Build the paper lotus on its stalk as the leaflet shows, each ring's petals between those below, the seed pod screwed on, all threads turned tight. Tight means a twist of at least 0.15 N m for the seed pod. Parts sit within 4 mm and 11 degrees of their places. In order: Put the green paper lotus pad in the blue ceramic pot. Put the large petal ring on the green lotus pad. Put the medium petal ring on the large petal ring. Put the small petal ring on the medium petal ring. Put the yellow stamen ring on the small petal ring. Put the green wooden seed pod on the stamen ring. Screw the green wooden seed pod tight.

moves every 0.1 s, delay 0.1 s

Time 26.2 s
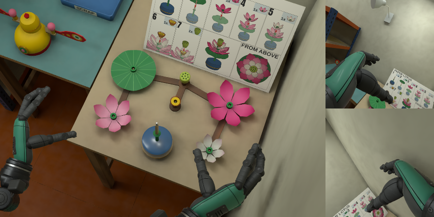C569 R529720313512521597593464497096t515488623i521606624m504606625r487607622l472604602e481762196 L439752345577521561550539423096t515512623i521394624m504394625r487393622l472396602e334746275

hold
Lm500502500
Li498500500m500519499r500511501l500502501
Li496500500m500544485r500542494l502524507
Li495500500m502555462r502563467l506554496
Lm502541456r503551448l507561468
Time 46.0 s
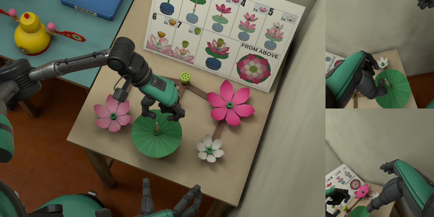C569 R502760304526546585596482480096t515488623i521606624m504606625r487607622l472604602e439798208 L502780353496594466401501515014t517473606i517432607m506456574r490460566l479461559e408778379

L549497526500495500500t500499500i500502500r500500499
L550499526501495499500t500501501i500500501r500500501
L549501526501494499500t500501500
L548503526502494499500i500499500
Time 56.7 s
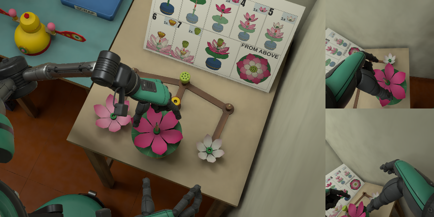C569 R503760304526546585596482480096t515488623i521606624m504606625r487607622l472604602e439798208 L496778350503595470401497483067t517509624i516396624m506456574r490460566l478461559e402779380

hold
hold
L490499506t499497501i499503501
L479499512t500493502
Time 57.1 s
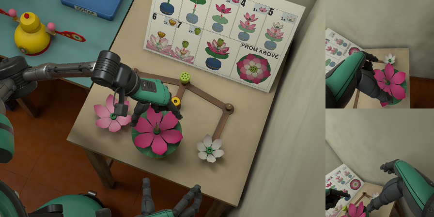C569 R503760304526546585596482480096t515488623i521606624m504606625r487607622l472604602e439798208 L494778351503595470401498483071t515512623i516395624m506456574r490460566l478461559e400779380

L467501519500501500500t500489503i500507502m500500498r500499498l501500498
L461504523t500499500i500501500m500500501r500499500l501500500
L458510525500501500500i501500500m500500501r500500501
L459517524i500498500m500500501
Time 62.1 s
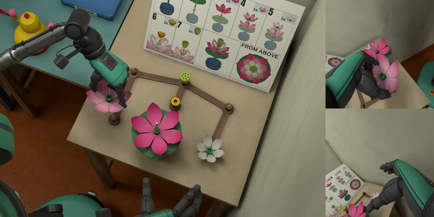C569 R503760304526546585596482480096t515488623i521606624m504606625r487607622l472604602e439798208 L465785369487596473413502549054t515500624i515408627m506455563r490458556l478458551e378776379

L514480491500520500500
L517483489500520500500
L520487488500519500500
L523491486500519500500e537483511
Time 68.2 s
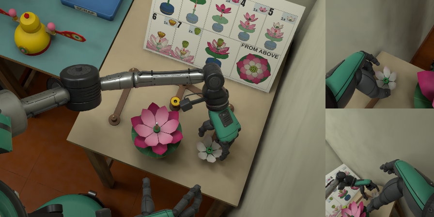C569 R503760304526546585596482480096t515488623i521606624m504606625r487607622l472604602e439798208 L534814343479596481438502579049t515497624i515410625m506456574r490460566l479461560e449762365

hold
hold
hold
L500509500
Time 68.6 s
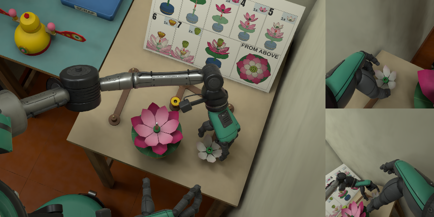C569 R503760304526546585596482480096t515488623i521606624m504606625r487607622l472604602e439798208 L534814343479596482438502579049t515497624i515409625m506456574r490460566l479461560e448762365

L500518500500499499500
L500522500
L500519500
L500511500
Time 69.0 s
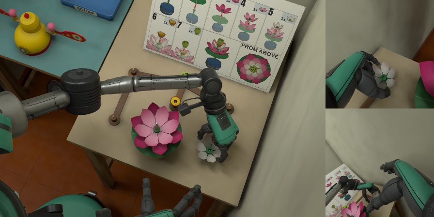C569 R503760304526546585596482480096t515488623i521606624m504606625r487607622l472604602e439798208 L534821343480596481438502578049t515497624i515409625m506456574r490460566l479461560e449764363

hold
hold
Lt500496500i500504500
Lt500490500i500510500
Lt500496500i500504500
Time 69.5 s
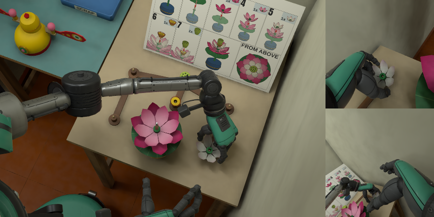C569 R503760304526546585596482480096t515488623i521606624m504606625r487607622l472604602e439798208 L534822343480596482437502578043t515493624i515414625m506456574r490460566l479461560e449764362

Lt500494500i500506500m500500499r500500499l500500499
Lt500491500i500509500m500500497r500500497l500500497
Ll501500497
Lt501490500i501509500m500500497r500500497
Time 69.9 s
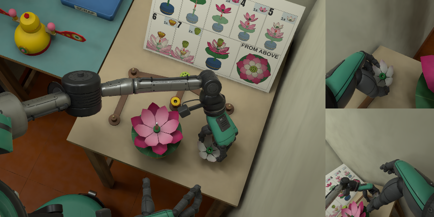C569 R503760304526546585596482480096t515488623i521606624m504606625r487607622l472604602e439798208 L534822343480596482437502578038t515490624i515417625m506456572r490460564l479461558e449764362

Lm500500497r500500497l501499497
Lm500500497
Lt500491499m500500497r500500497l500500498
Lm500500497r500500497l500500498
L500498500
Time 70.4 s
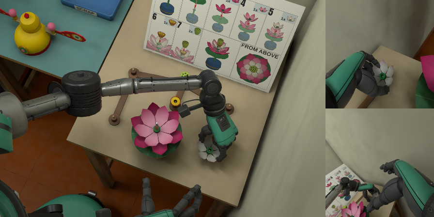C569 R503760304526546585596482480096t515488623i521606624m504606625r487607622l472604602e439798208 L534822343480596482437502578037t515489625i515418626m506456568r490460561l479460555e449764363

L500490500m500500497r500499498l500499498
L500479500
L499469500
L499462499m500499498r500499499l500499499
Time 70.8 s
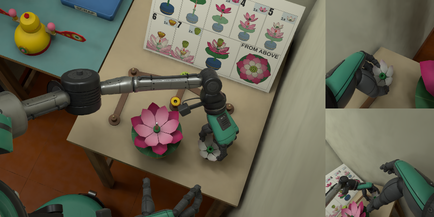C569 R503760304526546585596482480096t515488623i521606624m504606625r487607622l472604602e439798208 L534818344480596482437502578037t515489624i515417626m506456565r490459558l479459552e448764364

L500455500
L500451500
L498449500r499499499e499483512
L496449500
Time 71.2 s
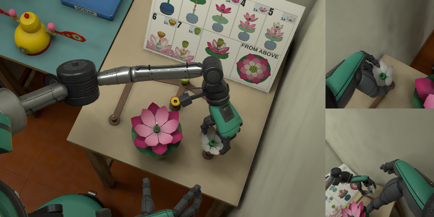C569 R503760304526546585596482480096t515488623i521606624m504606625r487607622l472604602e439798208 L534798343481596482437502578037t515488624i515417626m506455563r490459557l478458551e447758370

L490450502
L482454503
L469463505
L459475507
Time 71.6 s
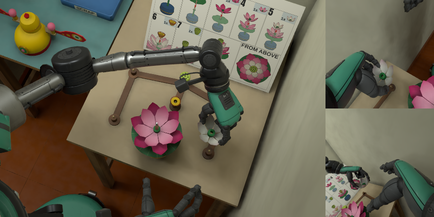C569 R503760304526546585596482480096t515488623i521606624m504606625r487607622l472604602e439798208 L528778344481596482437503578037t515488624i515417626m506455563r490458556l478458551e442754377

L452487509
L450497509t501492500r500499499
L450503508499500501500e451499526
L454505507
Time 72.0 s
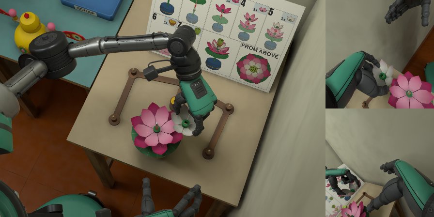C569 R503760305526546585596482480096t515488623i521606624m504606625r487607622l472604602e439798208 L512774348481596481437503578037t515488624i515417626m506455563r490458556l478458551e429756386

L465508505
L478512503
L490510502
hold
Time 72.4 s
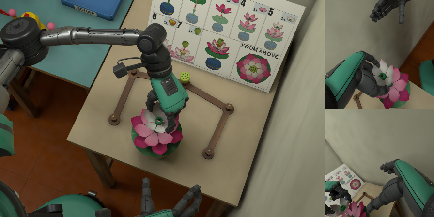C569 R502760304526546585596482480096t515488623i521606624m504606625r487607622l472604602e439798208 L497777350481596481437503578037t515489625i515418626m506455563r490457556l478458551e413754393

hold
hold
L499501500502500498500
L499501499503500495500
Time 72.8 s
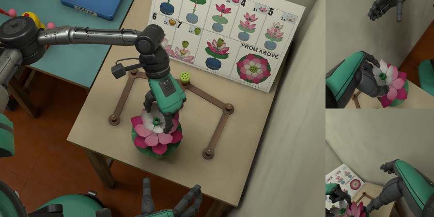C569 R503760304526546585596482480096t515488623i521606624m504606625r487607622l472604602e439798208 L496778350480596480437503578037t515489625i515418626m506455563r490457556l478458551e412754393

L498502500504500493500
L498503500504500493500
L499507500503500495500
L500510500
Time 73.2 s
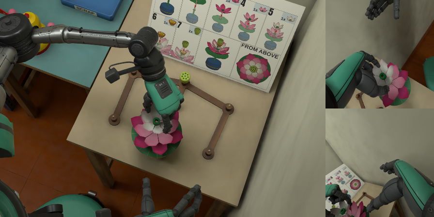C569 R503760304526546585596482480096t515488623i521606624m504606625r487607622l472604602e439798208 L496779351490598486437505578037t515489625i515418626m506455563r490457556l478458551e408752395

L500512500
L500512500
L500512500
L500513500
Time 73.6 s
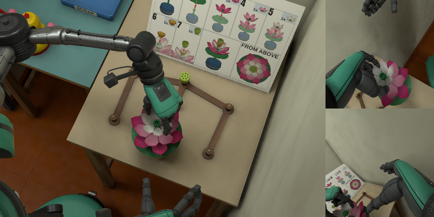C569 R503760304526546585596482480096t515488623i521606624m504606625r487607622l472604602e439798208 L496784351490599486437505578037t515489625i515418626m506455563r490457556l478458551e407753394

L500516500
L500517500
L500512499
hold
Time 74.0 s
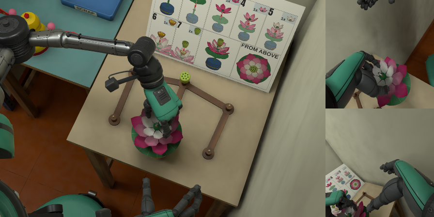C569 R503760304526546585596482480096t515488623i521606624m504606625r487607622l472604602e439798208 L496790351490599486437505578037t515489625i515417626m506455563r490457556l478458551e406754394

hold
L499500500
Lt501494500i500506500
Lt500498500i500502500
L500499500t500501500i500499500
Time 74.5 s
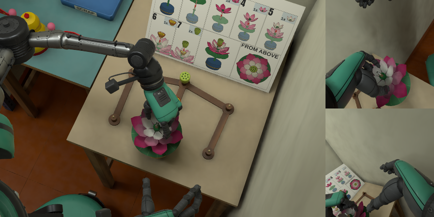C569 R503760304526546585596482480096t515488623i521606624m504606625r487607622l472604602e439798208 L496791351491599486437505578038t516489625i515417626m506455563r490457556l478458551e406754394

L500498500t500501500i500499500
L500496500t500502500i500498500
L500495500t500503500i500498500
L500495500t500505500i500495500m500500502r500501501l500501501
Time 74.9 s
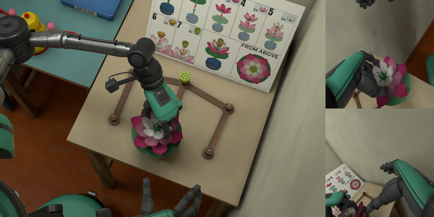C569 R503760304526546585596482480096t515488623i521606624m504606625r487607622l472604602e439798208 L496790351490599486437505578041t515491625i515415626m506455563r490457556l478458551e406754394

Lm500501506r500503503l500502504
Lm500502507r500502506l500501503
Lm500501507r500501504l501502503
Lm500500505r500500503l501501504
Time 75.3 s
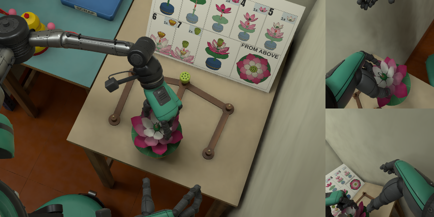C569 R503760304526546585596482480096t515488623i521606624m504606625r487607622l472604602e439798208 L496789351490599486437505578046t516495625i515411626m506457569r490460560l478460554e406754394

L500497500m500499504r500500502l501501504
L500486500r500500502l500499503
L501474503t500498500i500501500r500500504l500500502
L507474518499497501500t500493500i500507500
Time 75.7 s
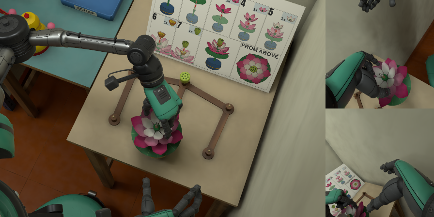C569 R503760304526546585596482480096t515488623i521606624m504606625r487607622l472604602e439798208 L496784351491599486437505578047t515495625i515411626m506456574r490460564l478461559e407753394

L515482535498494503500t500489500i500511500
L521492546497492504500t500490500i500511500
L523500549498492504500t500501500i500502500
L521516545498492503500t500493499i501508499m500500499r500500499l501500499
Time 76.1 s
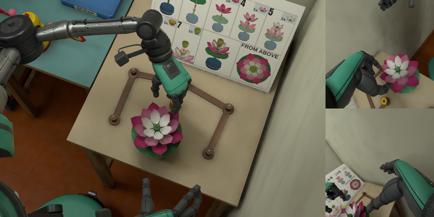C569 R503760304526546585596482480096t515488623i521606624m504606625r487607622l472604602e439798208 L502779365488598482431505572031t516485625i515422626m506456574r490460566l478461559e411753393

L517531538498491503500t500501500i500503500m500501500r500499500l501500500
L512544528497489504500t500497500i500503500r500499500
L508551519497488505500t500495499i500505499r500500501
L504554511498489505500t500483497i501516496m500500498r500500498l500499498e501512494
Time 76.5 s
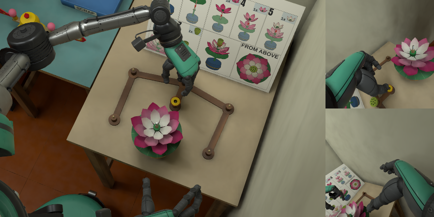C569 R503760304526546585596482480096t515488623i521606624m504606625r487607622l472604602e439798208 L509795380485596475420503560026t516483624i515426625m506457574r490459566l479461559e418758390

L502552506498490504500t499500500i499500500m500499500r500501500l500499500
L501542503499493502500t499503501i499494501l500500501
L500531501499495501500m500500502r500500501
L500516500
